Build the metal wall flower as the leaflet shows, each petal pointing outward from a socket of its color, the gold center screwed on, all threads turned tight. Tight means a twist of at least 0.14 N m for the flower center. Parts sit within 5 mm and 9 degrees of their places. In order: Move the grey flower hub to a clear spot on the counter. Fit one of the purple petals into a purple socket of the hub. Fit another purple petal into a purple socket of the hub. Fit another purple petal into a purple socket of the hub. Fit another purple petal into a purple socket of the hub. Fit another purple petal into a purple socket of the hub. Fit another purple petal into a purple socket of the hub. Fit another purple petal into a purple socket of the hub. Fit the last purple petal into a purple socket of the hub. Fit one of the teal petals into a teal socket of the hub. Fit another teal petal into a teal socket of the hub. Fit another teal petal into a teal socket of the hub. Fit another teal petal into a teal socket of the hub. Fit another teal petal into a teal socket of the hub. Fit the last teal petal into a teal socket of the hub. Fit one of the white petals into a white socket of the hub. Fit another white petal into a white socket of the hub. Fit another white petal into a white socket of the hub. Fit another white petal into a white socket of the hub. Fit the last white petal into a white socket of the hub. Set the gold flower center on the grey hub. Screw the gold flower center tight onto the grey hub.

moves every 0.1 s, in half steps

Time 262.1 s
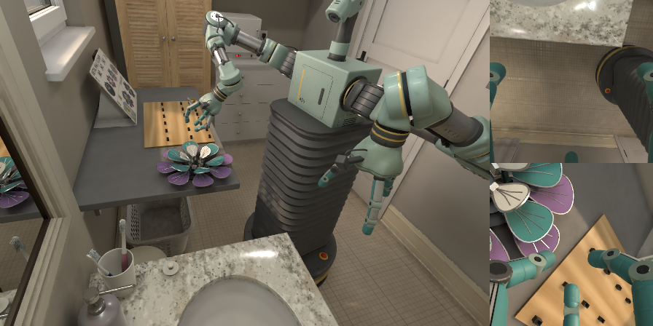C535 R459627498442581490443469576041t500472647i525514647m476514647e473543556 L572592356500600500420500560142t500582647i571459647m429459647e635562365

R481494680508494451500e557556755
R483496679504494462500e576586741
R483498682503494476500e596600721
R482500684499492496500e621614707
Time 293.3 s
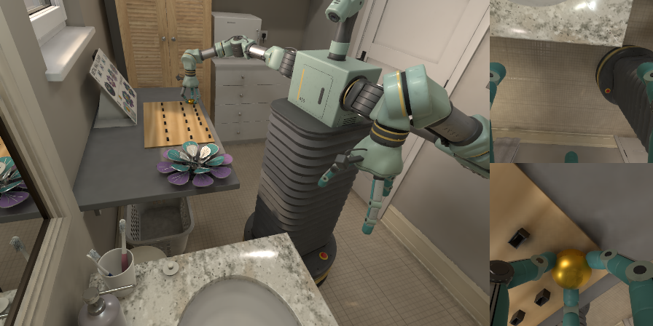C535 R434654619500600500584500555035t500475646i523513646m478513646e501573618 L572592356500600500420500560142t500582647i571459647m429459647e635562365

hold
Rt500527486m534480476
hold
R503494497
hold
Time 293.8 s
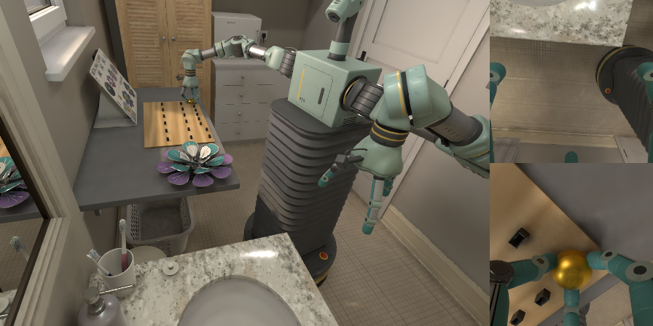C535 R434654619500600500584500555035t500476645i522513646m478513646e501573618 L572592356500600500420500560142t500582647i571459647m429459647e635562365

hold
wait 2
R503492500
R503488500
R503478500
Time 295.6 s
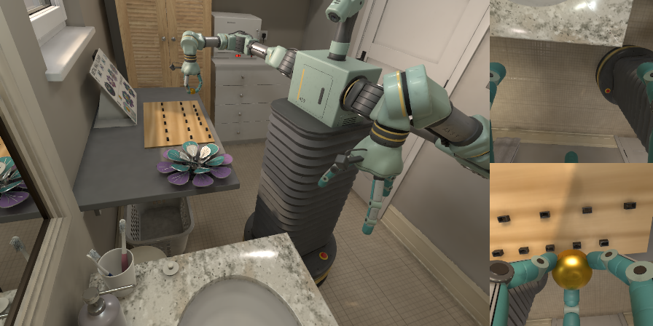C535 R441627585499600501523499597035t500476645i522513646m478513646e503569619 L572592356500600500420500560142t500582647i571459647m429459647e635562365

R543498320499394498500
R540498320499394498500
R541498322499394498500
R541498322499396498500e422460401
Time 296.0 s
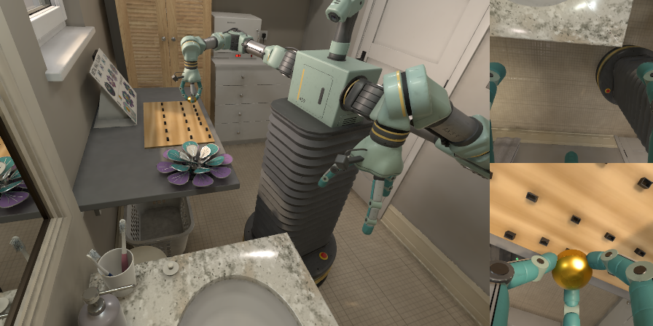C535 R446627557500600501467499594035t500476645i522513646m478513646e493564609 L572592356500600500420500560142t500582647i571459647m429459647e635562365

R541498322499396498500
R541498322499396498500
R541498322499394498500
R540498320499394498500
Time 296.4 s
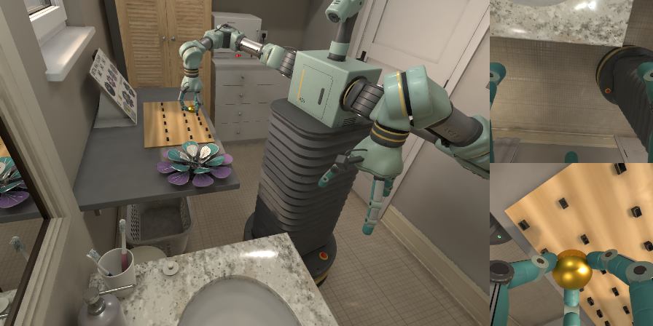C535 R452627529500600501421499562035t500476645i522513646m478513646e481558592 L572592356500600500420500560142t500582647i571459647m429459647e635562365

R540498320497394500500
R539498321497396500500
R540498323497396500500
R540498323500398500500
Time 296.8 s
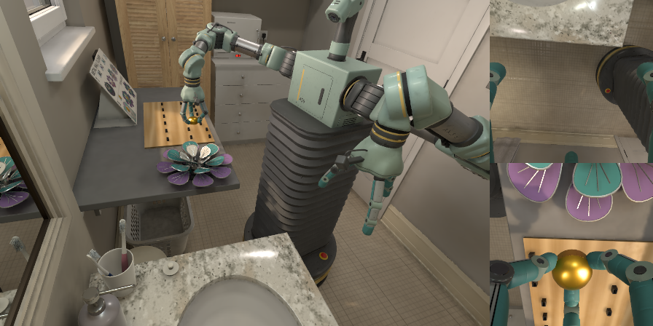C535 R458627501500600500400500510035t500476645i522513646m478513646e472555568 L572592356500600500420500560142t500582647i571459647m429459647e635562365

R540498323500402500500
R539498328500418500500
R537502338499438498500
R531516362497460500500
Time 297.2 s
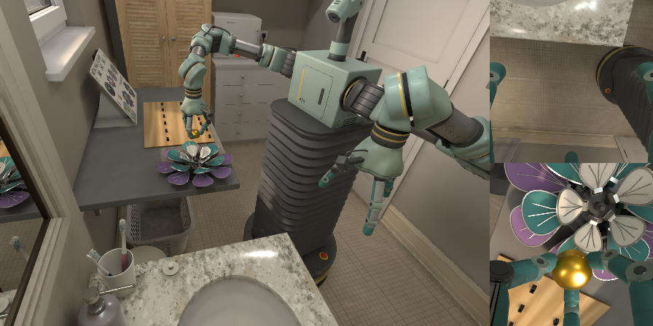C535 R463627473500600501407500463035t500476645i522513646m478513646e470553541 L572592355500600500420500560142t500582647i571459647m429459647e636562365

R526530390497478500500
R516546430
R511550464
R504540489
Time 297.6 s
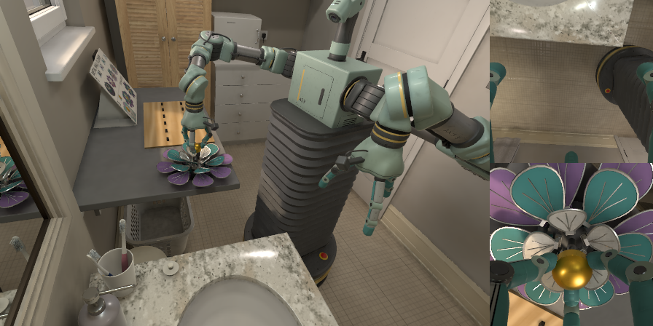C535 R466633459500600501411501455035t500476645i522513646m478513646e472558527 L572592355500600500420500560142t500582647i571459647m429459647e636562365

R502522499
R501508502498500501500
hold
hold
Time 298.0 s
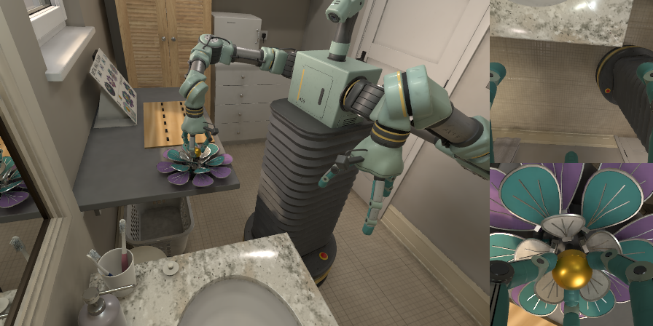C535 R466636458500600500411500454035t500476645i522513646m478513646e472560526 L572592356500600500420500560142t500582647i571459647m429459647e636562365

hold
hold
R501496504m535481476
R501500507
R501508510
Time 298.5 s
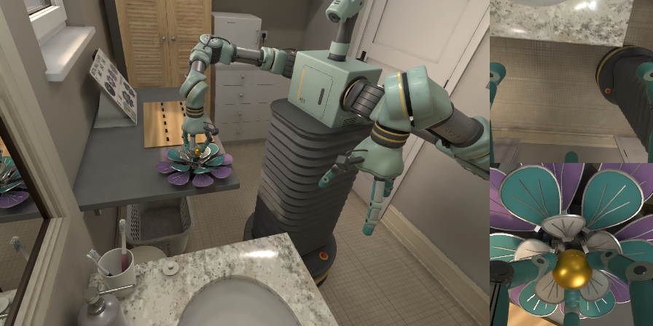C535 R466637458500600500411500454035t500476645i522513646m478513646e471560527 L572592355500600500420500560142t500582647i571459647m429459647e636562365

R501514510
R499518508
R500518506
R501516504
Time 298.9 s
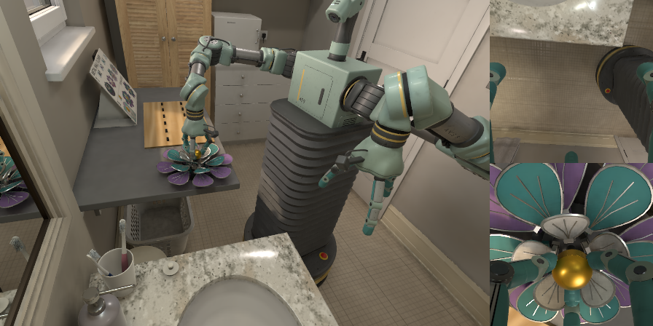C535 R466640459500600500411500454035t500476645i522513646m478513646e471561527 L572592355500600500420500560142t500582647i571459647m429459647e636562365

R501514504
R503510503
R503508503
R500506503500500500500
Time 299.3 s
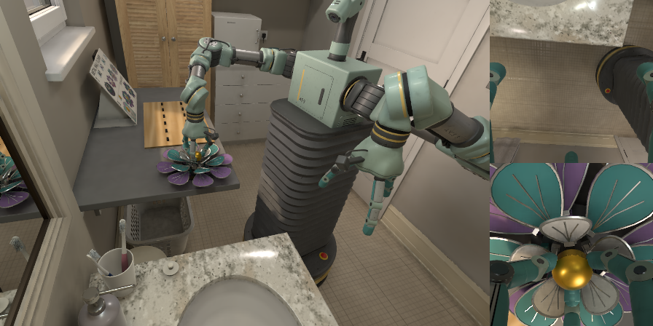C535 R466642459500600500411500454035t500476645i522513646m478513646e471563527 L572592355500600500420500560142t500582647i571459647m429459647e636562365

hold
R500500503
hold
hold
R500498503500514500500
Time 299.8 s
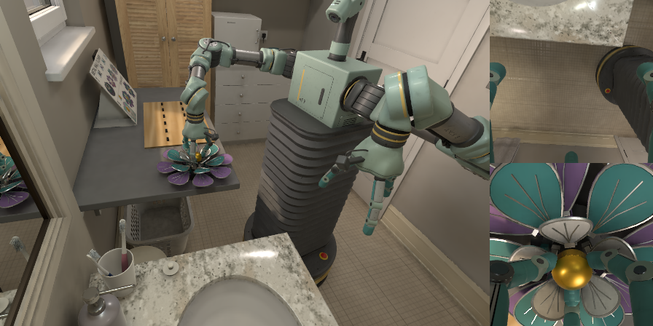C535 R467642459500600500411500454035t500475645i522513646m478513646e471563527 L572592356500600500420500560142t500582647i571459647m429459647e636562365

R500498503500528500500
R500498503500546500500
R500498503500562500500
R500498503500588500500
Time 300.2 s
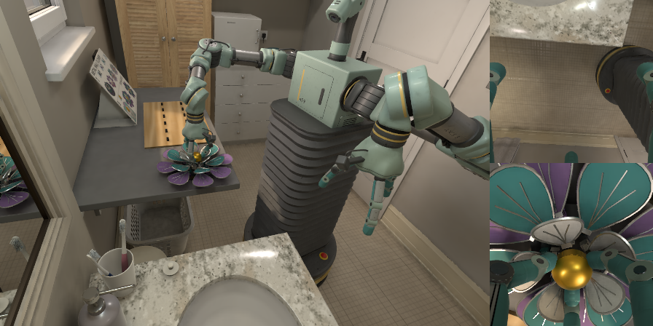C535 R467642459500600500404500472035t500475645i523513646m479513646e471564527 L572592355500600500420500560142t500582647i571459647m429459647e636562365

R500498503500614500500
R500498503500634500500
R500498503500644500500
R500498503500648500500
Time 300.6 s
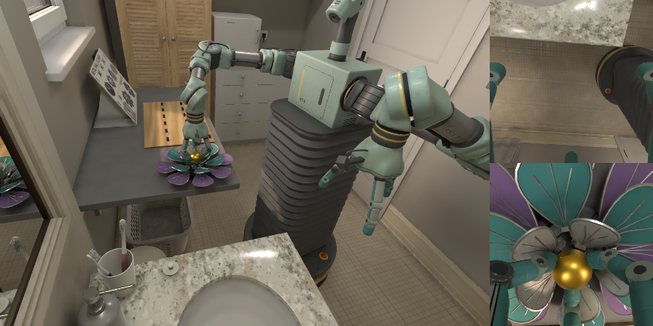C535 R467642459500600500406500535035t500475645i523513646m479513646e471566528 L572592355500600500420500560142t500582647i571459647m429459647e635562365

R500498503500650500500
R500498503500650500500
R500498503500650500500
R500498503500650500500
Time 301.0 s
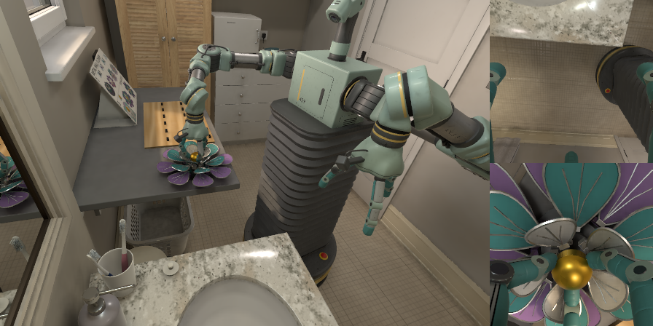C535 R467642459500600500460500592035t500475645i522513646m478513646e470569528 L572592355500600500420500560142t500582647i571459647m429459647e635562365

R500496503500652500500
R501496504500652500500t500526487i464481476m534480476
R501496504500650500500e500534497
R501496504500650500500
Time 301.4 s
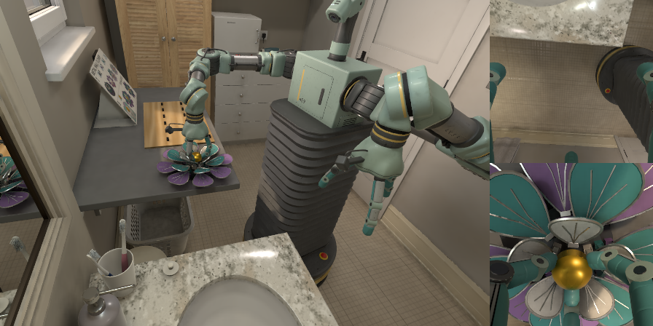C535 R466642459500600500539500592035t500475645i522513646m478513646e470573529 L572592355500600500420500560142t500582647i571459647m429459647e635562365

R501496504500650500500
R501496504500650500500
R501496504500650500500
R503496503500650500500
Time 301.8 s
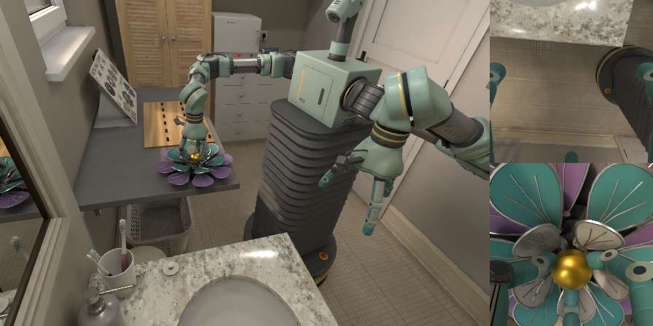C535 R466642459500600500593500537035t500475645i522513646m478513646e470578530 L572592355500600500420500560142t500582647i571459647m429459647e636562365

R503496503501650502500
R503496503501650502500
R503496503500650500500
R503496503500644500500
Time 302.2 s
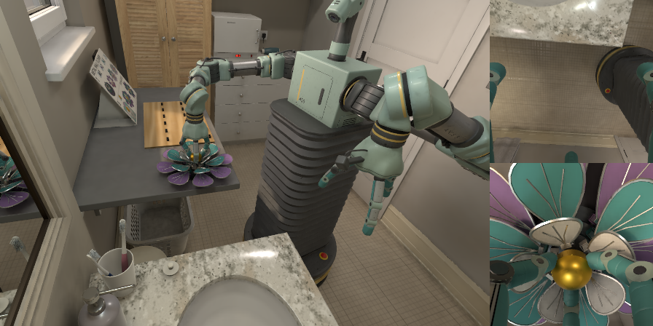C535 R466642459500600500591500458035t500475646i522513646m478513646e470583530 L572592355500600500420500560142t500582647i571459647m429459647e636562365

R501496502500632500500e508540493
R501496502500608500500
R501496502500582500500
R501496502500552500500
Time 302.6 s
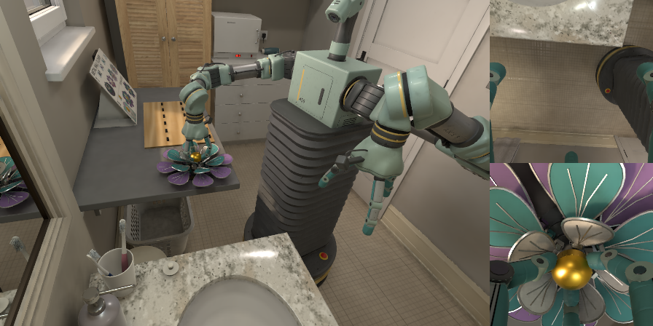C535 R466643459500600500549500413035t500475646i522513646m478513646e471588529 L572592356500600500420500560142t500582647i571459647m429459647e636562365

hold
hold
hold
hold
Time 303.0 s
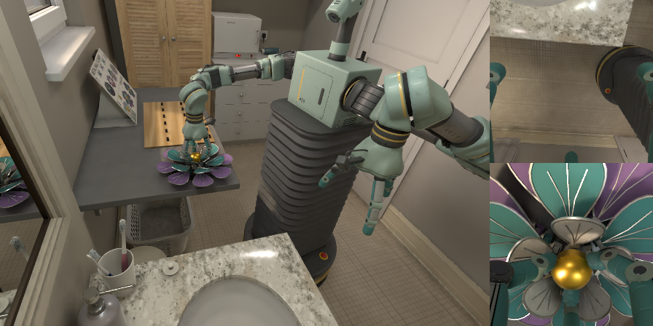C535 R466642459500600500538500408036t500474646i523513646m477513646e472589529 L572592356500600500420500560142t500582647i571459647m429459647e636562365

hold
Rt500514494i480489490m520489490
Rt500501500i499500500m501500500
Rt500499500i501501500m499501500
Rt500498500i502501500m498501500
Rt500498500i501501500m498501500
hold
Rt500499500
R501498504
R501496504500494500500
R501490504500484500500i501501500m499501500
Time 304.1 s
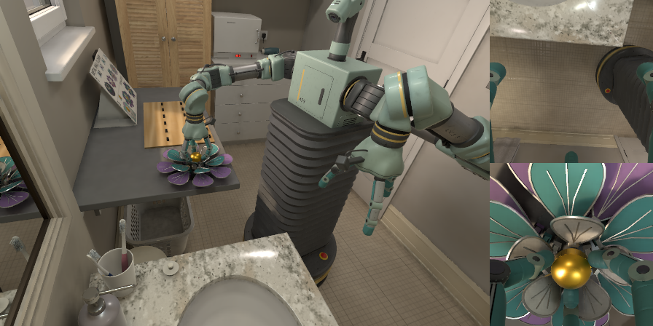C535 R466642459500600500539500408042t500471646i525514647m475514647e471589529 L572592355500600500420500560142t500582647i571459647m429459647e636562365

R501488504500468500500i502501500
R500488503498454501500m499501500
R501492504500430500500t500499500
R501496504500404500500
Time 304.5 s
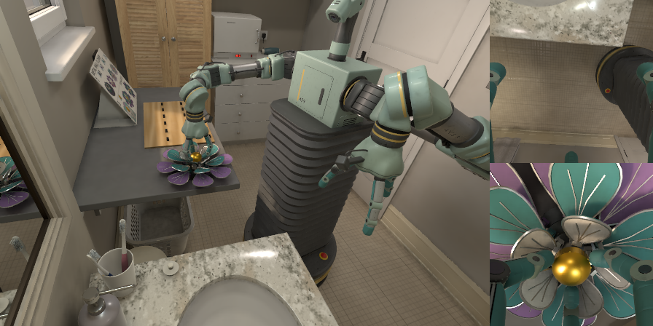C535 R466641459500600500557500418045t500470646i526515647m474515647e471586529 L572592355500600500420500560142t500582647i571459647m429459647e636562365

R500496503500382500500
R500498503500368500500
R500498503500362500500
R501498504499360498500
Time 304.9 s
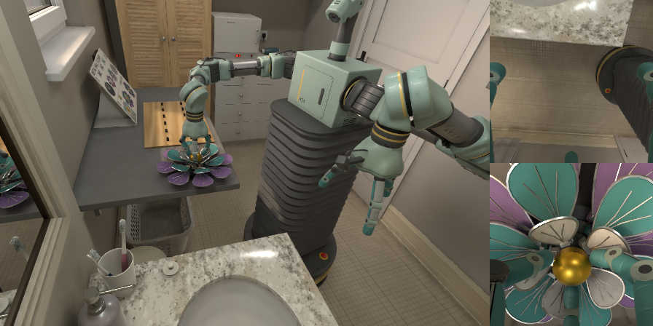C535 R466641459500600501596500471045t500470646i527515647m474515647e470581529 L572592355500600500420500560142t500582647i571459647m429459647e636562365

R501496504499358498500
R503496503499358498500
R501496502500358500500
R501498502500358500500
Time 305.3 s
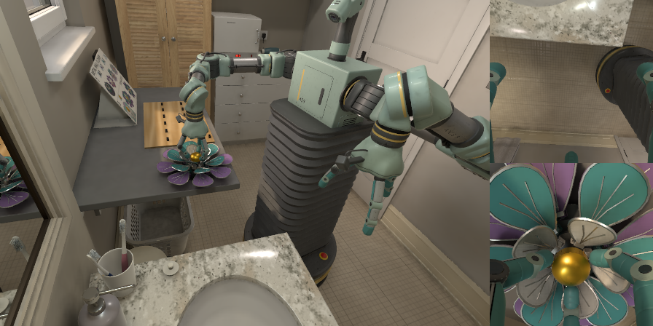C535 R466641459500600500590500544045t500470646i527515647m474515647e470576529 L572592356500600500420500560142t500582647i571459647m429459647e636562365

R500498503500358500500
R500498503499356498500
R501498504499356498500
R501498504499356498500e502482493
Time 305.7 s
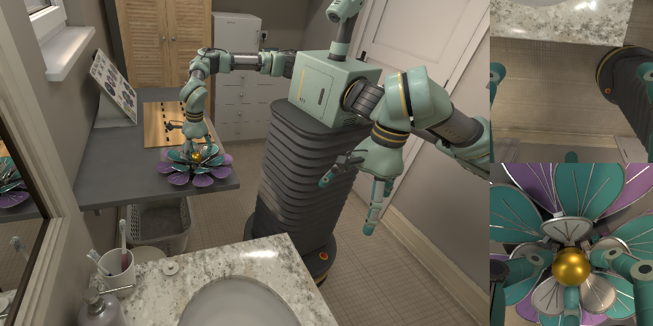C535 R466641459500600500534500594045t500470646i527515647m474515647e470572529 L572592355500600500420500560142t500582647i571459647m429459647e636562365

R503496503500358500500
R503498503500358500500
R501496502500358500500
R501496502499358498500
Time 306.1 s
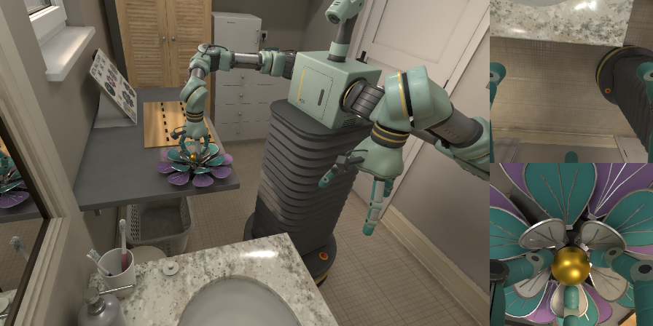C535 R466641459500600501459499591045t500470646i527515647m474515647e470568528 L572592355500600500420500560142t500582647i571459647m429459647e635562365

R500496503499356498500
R500496503499356498500
R501498504500360500500
R501498504500368500500
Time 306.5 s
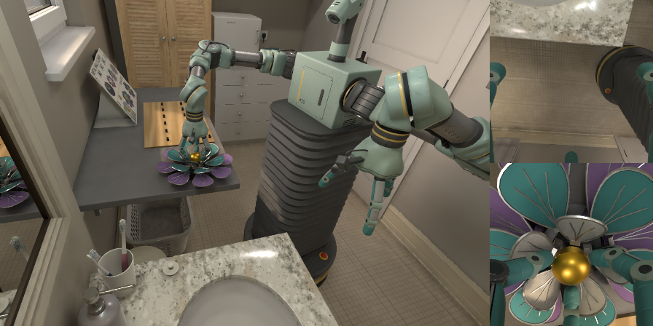C535 R466641459500600500407500538045t500470646i527515647m474515647e471565527 L572592355500600500420500560142t500582647i571459647m429459647e635562365

R501498502500384500500
R500498503500408500500
R500500503499430498500
R500504503499448498500
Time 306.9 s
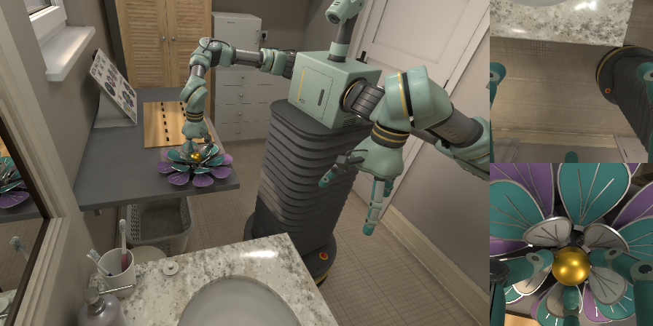C535 R466641459500600500401500483045t500470646i527515647m474515647e471563527 L572592355500600500420500560142t500582647i571459647m429459647e635562365

R501508504500464500500
R503506503500478500500
R503502503
hold
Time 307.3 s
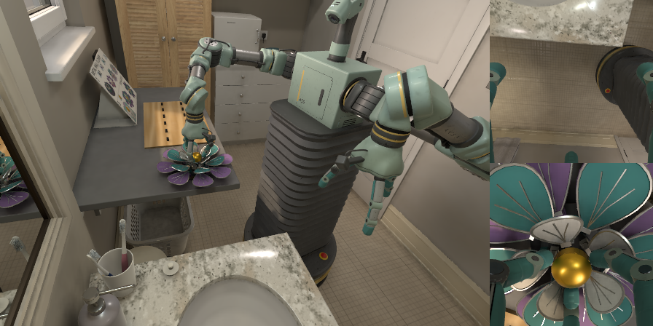C535 R466642459500600500405500468045t500470646i526515646m474515647e471563527 L572592356500600500420500560142t500582647i571459647m429459647e635562365

Rm499500500
Ri501500500
Rt500504500i496497500m504498500
hold
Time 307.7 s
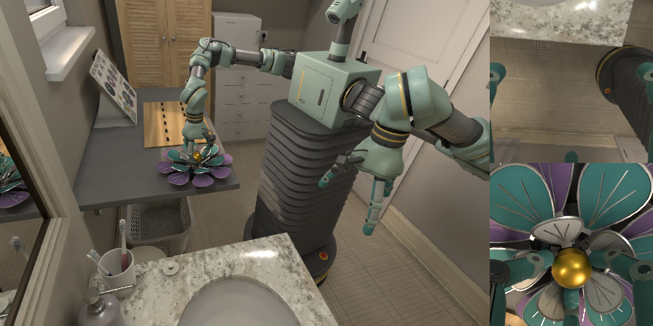C535 R466642459500600500406500467042t500471646i525514647m475514647e471563527 L572592355500600500420500560142t500582647i571459647m429459647e635562365

Rt500504500m504498500
Rt500499500i501500500m504498500
Rt500510496i486492494m513492494
Rt500521491i473484485m526485485
Rt500523490i471483483m527484483
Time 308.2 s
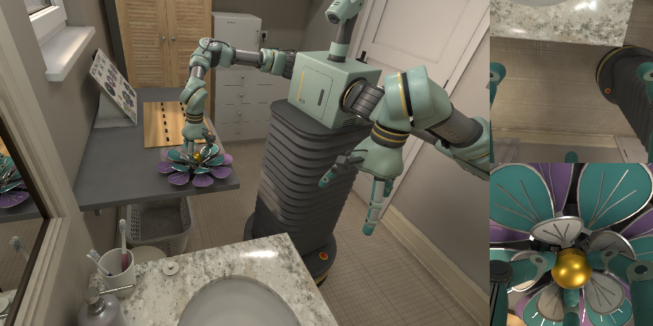C535 R466642459500600500406500467035t500474646i523513646m478513646e471563527 L572592355500600500420500560142t500582647i571459647m429459647e635562365

Rt500520491i474485485m524486486
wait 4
R500496506
hold
hold
R500498506500514500500t500522489i471483482m527484483
R500498506500528500500t500525487i468482479m530482480
R500500506500546500500t500527486i465480476m533481477
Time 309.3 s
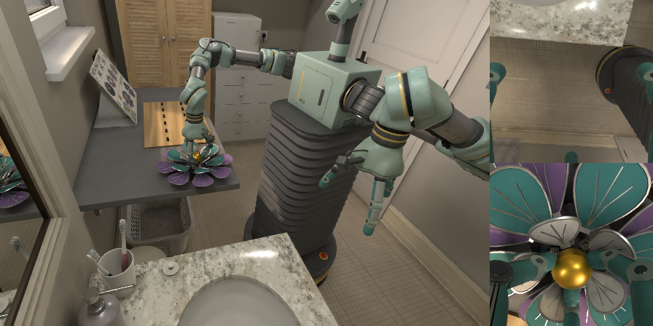C535 R466642459500600500403500474035t500475645i523513646m479513646e471563527 L572592355500600500420500560142t500582647i571459647m429459647e635562365

R500498506500562500500t500527486
R500498506500590500500
R500498506501614502500e497522500
R500498503501634502500
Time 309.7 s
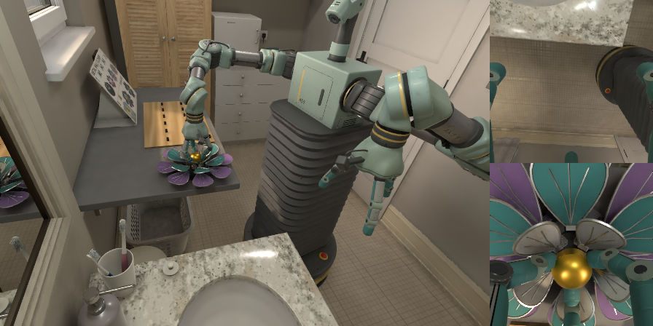C535 R466642459501600500402501521035t500475646i523512646m479513646e471565528 L572592355500600500420500560142t500582647i571459647m429459647e635562365

R500498503501644502500
R498498504501650502500
R498498504501652502500
R498498504501652502500
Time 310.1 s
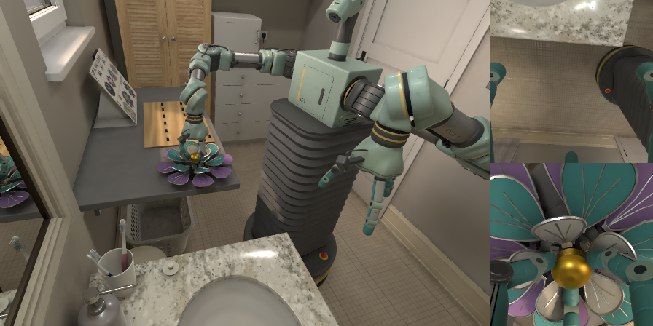C535 R467643459500600500445500584035t500474646i523512646m479512646e470568528 L572592355500600500420500560142t500582647i571459647m429459647e636562365

R498498504500652503500
R498498504498652501500
R500498506500652500500
R498498507500652500500
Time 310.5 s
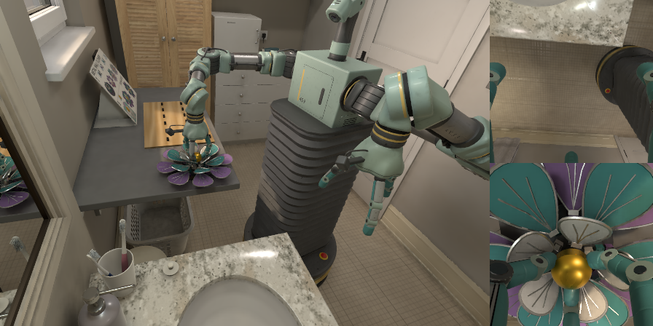C535 R467643459500600500522500598035t500475646i522513646m479512646e470572529 L572592355500600500420500560142t500582647i571459647m429459647e636562365

R498498507500652500500
R498498507501652502500e501536502
R498498507501654502500
R498498507500654500500
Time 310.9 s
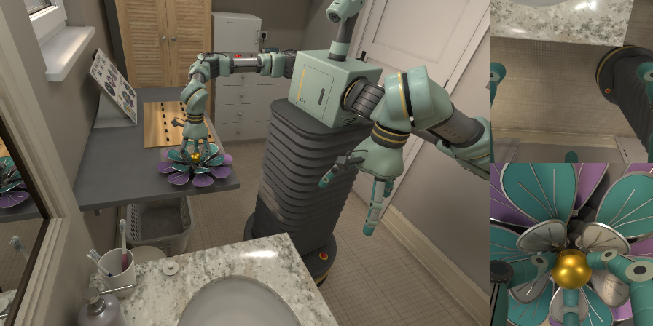C535 R466643459500600500586500552035t500475646i522513646m478512646e470577530 L572592355500600500420500560142t500582647i571459647m429459647e636562365

R498498507500654500500
R500498506500652500500
R500498506502652499500
R500498506500652500500
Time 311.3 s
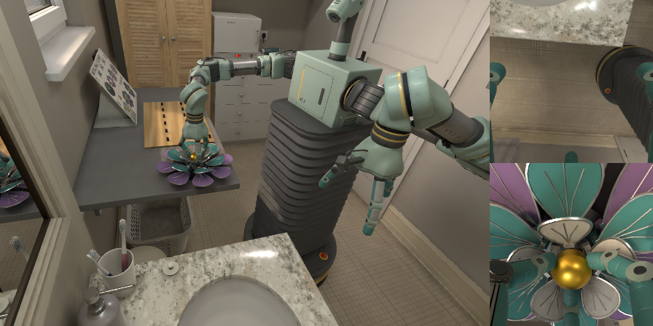C535 R466643459500600500597500474035t500475645i522513646m478512646e470582530 L572592355500600500420500560142t500582647i571459647m429459647e636562365

R500496506500650500500
R500496506500646500500
R501496504500634500500
R501496504500612500500
